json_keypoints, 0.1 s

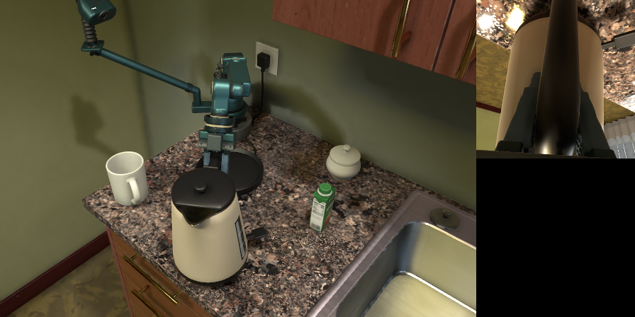R 481 -59 1196, 45 -11 -89, 25 97 0, 27. Camera 1239 -52 1898, -78 5 -63, 7 100 0
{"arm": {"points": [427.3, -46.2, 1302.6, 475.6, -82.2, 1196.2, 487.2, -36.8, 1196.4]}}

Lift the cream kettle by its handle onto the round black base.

{"arm": {"points": [425.5, -45.2, 1306.2, 481.4, -69.9, 1202.4, 486.4, -50.2, 1202.4]}}
